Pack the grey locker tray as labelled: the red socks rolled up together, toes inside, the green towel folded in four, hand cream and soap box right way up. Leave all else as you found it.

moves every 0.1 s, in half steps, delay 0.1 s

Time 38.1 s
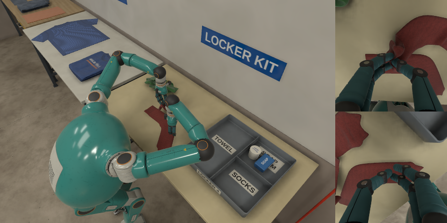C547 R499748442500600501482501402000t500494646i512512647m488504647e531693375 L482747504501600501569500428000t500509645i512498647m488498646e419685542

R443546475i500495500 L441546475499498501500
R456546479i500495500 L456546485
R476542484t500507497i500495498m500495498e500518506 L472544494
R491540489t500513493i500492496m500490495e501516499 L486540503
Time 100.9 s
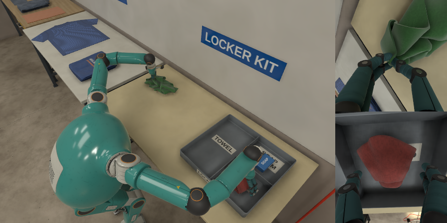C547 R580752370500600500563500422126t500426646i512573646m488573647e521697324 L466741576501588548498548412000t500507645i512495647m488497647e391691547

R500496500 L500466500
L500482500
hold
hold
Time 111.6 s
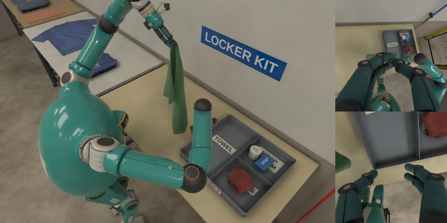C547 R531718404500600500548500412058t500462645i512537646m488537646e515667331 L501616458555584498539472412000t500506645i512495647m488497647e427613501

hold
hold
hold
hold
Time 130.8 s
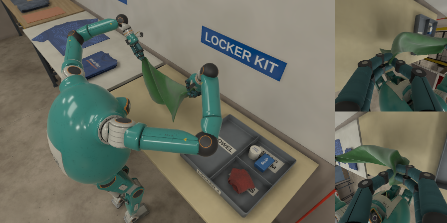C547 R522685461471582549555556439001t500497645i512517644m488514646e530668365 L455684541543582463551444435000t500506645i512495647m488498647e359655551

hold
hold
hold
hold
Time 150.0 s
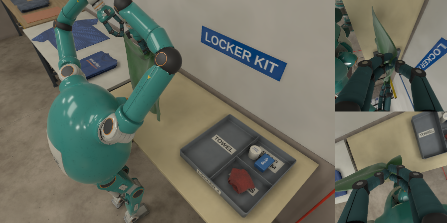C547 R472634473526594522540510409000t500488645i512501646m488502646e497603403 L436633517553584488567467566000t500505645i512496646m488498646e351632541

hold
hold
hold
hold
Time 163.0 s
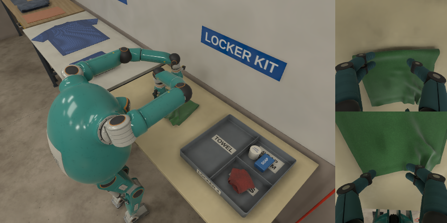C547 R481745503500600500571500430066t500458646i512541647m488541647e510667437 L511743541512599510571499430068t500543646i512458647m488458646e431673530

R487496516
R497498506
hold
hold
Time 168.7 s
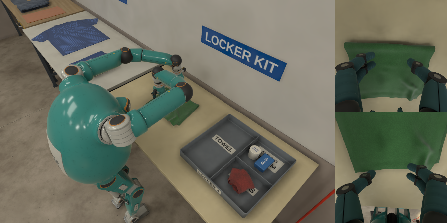C547 R481743500500600500575500433068t500457645i512543647m488542647e512665434 L512743535510599508575498434069t500543645i512457647m488457647e433672528

R504532501t500505500i500495500m500495500 L497532497t500495500i500505500m500505500
R506546503t500505500i500495500m500495500 L499548496t500495500m500505500
R506552503500498500500t500505500i500495500m500495500 L500552497500498500500t500495500i500505500m500505500
R504554501t500505500i500495500m500495500 L500554500t500495500i500505500m500505500
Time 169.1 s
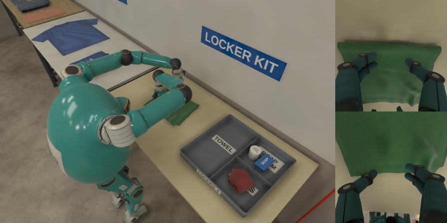C547 R482751500500600500575500434059t500461645i512538647m488538647e512669435 L511750534510599508575498434060t500539645i512462647m488462647e433675527

R504548501t500505500i500495500m500495500 L501550501t500495500i500505500m500505500
R501540501t500505500i500495500m500495500 L501538501t500495500i500505500m500505500
R500530500t500505500i500495500m500495500 L501528501t500495500i500505500m500505500
R500520500t500505500i500495500m500495500 L501520501t500495500i500506500m500505500
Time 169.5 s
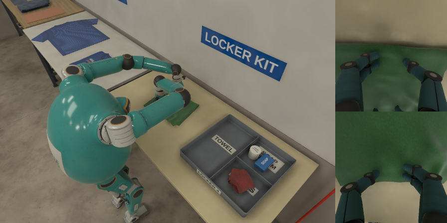C547 R483760500500600500576500435048t500467646i512533647m488532647e510675436 L511759534509599508576498435049t500533645i512467647m488467647e434681525

R500514500t500505500i500495500m500494500 L501514501t500495500i500506500m500505500
Rt500505500i500495500 Lt500495500i500506499m500505500
Rt500505500i500495500m500495500 Lt500495500i500506499m500505500
Rt500505500i500495500m500495500 Lt500495500i500506499
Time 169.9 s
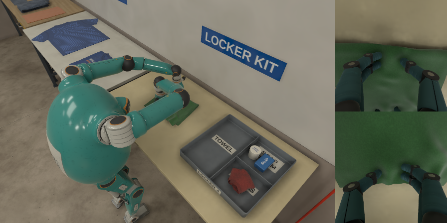C547 R483761500501600500576499435040t500471646i512529647m488529647e510676436 L511761535509599509576499435039t500528645i512473647m488471646e435683523

Rt500505500i500495500m500495500 Lt500495500i500505500m500504501
Rt500505500i500495500m500495500 Lt500495500i500504500
Rt500505500i500495500m500495500 Lt500495500i500504500m500504501
Rt500505500i500495500 Lt500495500i500505500m500504501
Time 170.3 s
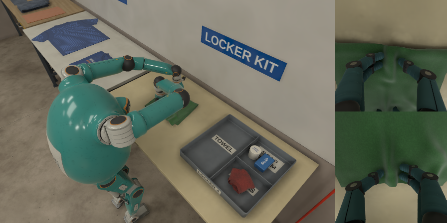C547 R483761501501600500576500435032t500476646i512526647m488525646e510676436 L511761535509599509576499435030t500523646i512477646m488474646e435683523

Rt500505500i500495500m500496500 Lt500495500m500504501
Rt500505500i500495500m500496500 Lt500495500i500505500m500504501
Rt500505500i500495500m500496500 Lt500495500i500505500m500504501
Rt500505500m500496500 Lt500495500i500505500m500504501
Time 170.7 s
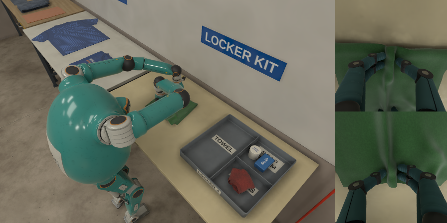C547 R483761501501600500576500435023t500481645i512521646m488521646e510676436 L511761535509599509576499435021t500518646i512482647m488479646e435683524

Rt500505500i500496500 Lt500494500i500505500m500504501
Rt500505500i500496500m500497501 Lt500494500i500505500m500504501
Rt500505500m500497501 Lt500494500i500506500m500504501
Rt500501500i500496501m500496501 Lt500493499i500506499m500504500
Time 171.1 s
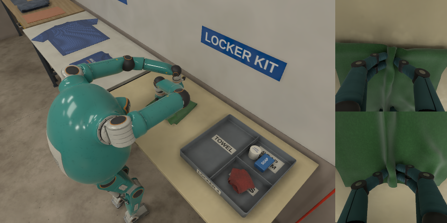C547 R483761501501600500576500435016t500486646i512518646m488518646e510676436 L512761535509599508576499435012t500513646i512485647m488483646e435683524

Ri500496500m500495500 Lt500498499i500507499m500505500
Rt500499500i500495500m500495500 Li500508499m500505500
R499508499i500494500m500495500 L500504500t500497499i500503499m500501500
R499486499m500495500 L501482499t500486494i500510495m500507497
R499456499i500494500m500495500 L501454499t500476488i500517491m500515493
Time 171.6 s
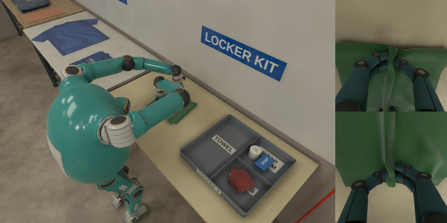C547 R483761500501600500576500435014t500484646i512515647m488515647e510676436 L511760534509599508576498435009t500512646i512487648m488485647e435683524

R496422499i500493499m500494499 L499420499t500471482i500523488m500521490
R490404496500502500500i500494499m500494499 L494404492499502501500t500474484
R480402489499508501500i500494499m500494499 L487402482497508506500
R469408483499512501500t500502499i500494499 L483408472494512508500t500476485
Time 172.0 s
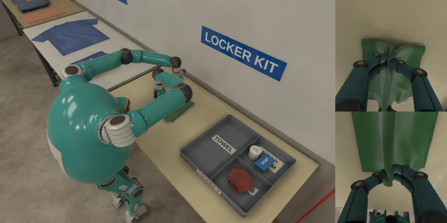C547 R481744500501600501575500434010t500483646i512510647m488511647e512667435 L511743533509599508575498434001t500506644i512488647m488488645e433674528

R459412479499516501500i500494500m500494500 L479414462492516511500
R453420476499518501500i500493499m500494499e496442496 L473422456492520511500
R462440479500516500500i500493499m500493499 L477440463493516510500
R473460485500512500500t500503499i500493499m500492499 L484460473494512508500
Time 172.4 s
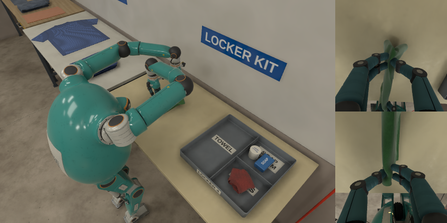C547 R473725495500600501566500425008t500482646i512507648m488508648e512655433 L506725525503600502566500425001t500506644i512488647m488488645e431663530

R486480492499506501500t500508497i500493497m500494497 L491480486
R496494499t500520492i500485492m500486493
Rt500530485i500477487m500479488
Rt500531484i500476486m500477487
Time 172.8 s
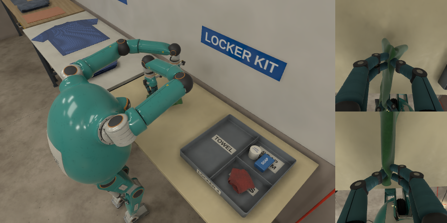C547 R470721494500600500563500423004t500484646i512505648m488505647e512651433 L505720522500600500564500423001t500506644i512488647m488488645e431660530

Rt500529484
hold
hold
R500504500 L500504500
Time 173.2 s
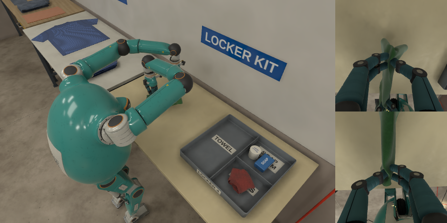C547 R470721494500600500563500423001t500486645i512505647m488505647e512651433 L505720522500600500564500423001t500506644i512488647m488488645e431660530

hold
hold
hold
hold
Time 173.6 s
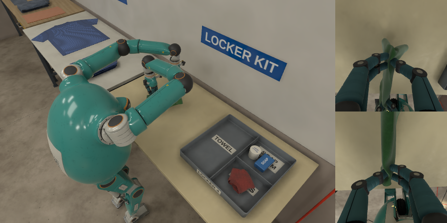C547 R470722494500600500563500423001t500486645i512504647m488505647e512651433 L505721522500600500564500423001t500506644i512488647m488488645e431660530

hold
hold
hold
hold
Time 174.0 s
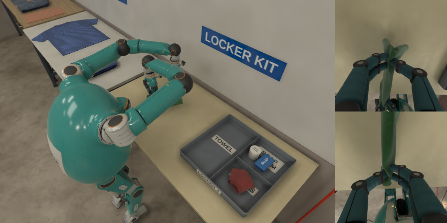C547 R470722494500600500563500423001t500486645i512504647m488505647e512651433 L505721522500600500564500423001t500506644i512488647m488488645e431660530

hold
hold
hold
hold
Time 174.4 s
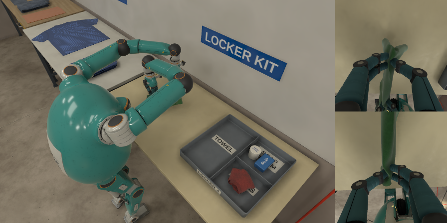C547 R470722494500600500563500423001t500486645i512504647m488505647e512651433 L505721522500600500564500423001t500506644i512488647m488488645e431660530

hold
hold
hold
hold
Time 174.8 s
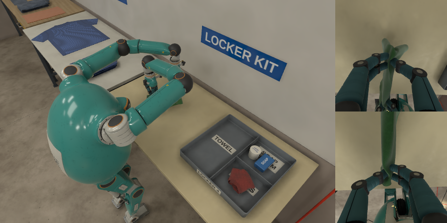C547 R470722494500600500563500423001t500486645i512504647m488505647e512651433 L505721522500600500564500423001t500506644i512488647m488488645e431660530

B500498500
B500495500
B500491500
B500486499
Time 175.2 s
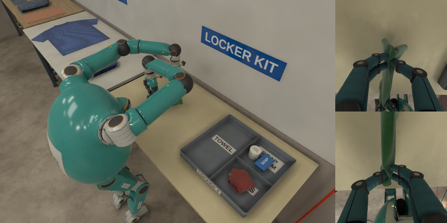C547 R471722493500600500563500423001t500486645i512504647m488505647e512651432 L505721521500600500564500423001t500506644i512488647m488488645e431660529

B499482499
B499478500
L501500499 B500475500
B500472499
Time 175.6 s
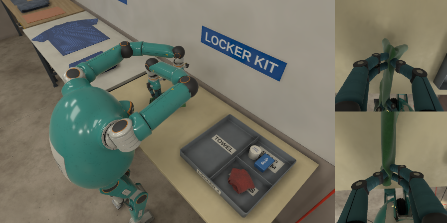C547 R476722486500600500563500423001t500486645i512505647m488505647e517651426 L511721515500600500564500423001t500506644i512488647m488488645e436661523

B500469499
B499467499
B499465499
B499463499
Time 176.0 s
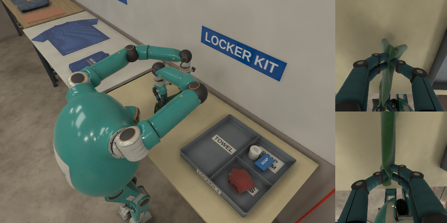C547 R485722476500600500563500422001t500486645i512505647m488505647e525651416 L520721504500600500563500423001t500506644i512488647m488488645e445661513

B500462499
B500462499
R500500500 B500462499
B499462499
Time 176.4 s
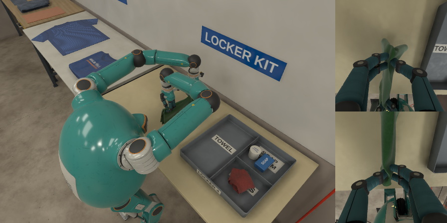C547 R496722463500600500563500422001t500486645i512504647m488505647e535651403 L531721491500600500563500422001t500506644i512488647m488488645e455661501

B499464499
B499465499
B500467500
B500469500
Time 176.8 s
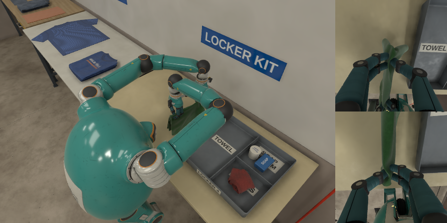C547 R506722450500600500563500422001t500486645i512504647m488505647e545651390 L541721478500600500563500422001t500506644i512488647m488488645e466661488

B500472499
B500475499
B500478499
B499482500
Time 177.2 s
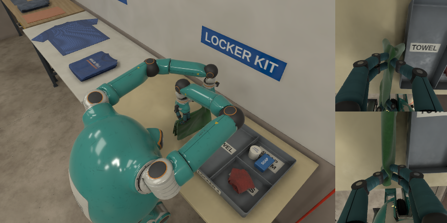C547 R514722441500600500562500422001t500486645i512504647m488505647e553651380 L548721469500600500563500422001t500506644i512488647m488488645e474661478

B499486500
B500490500
B500494500
hold
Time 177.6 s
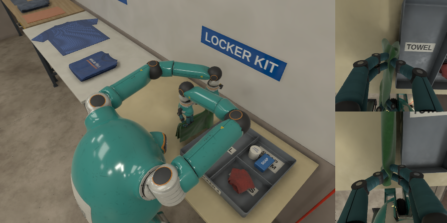C547 R517722436500600500562500422001t500486645i512504647m488505647e557651375 L552721464500600500563500422001t500506644i512488647m488488645e478661473

hold
hold
hold
hold
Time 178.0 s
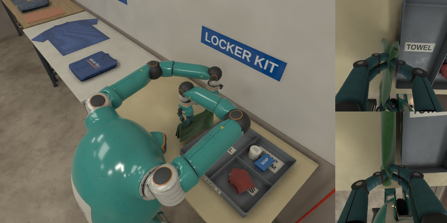C547 R517722436500600500562500422001t500486645i512504647m488505647e558651375 L552721464500600500563500422001t500506644i512488647m488488645e478661473

hold
hold
hold
hold
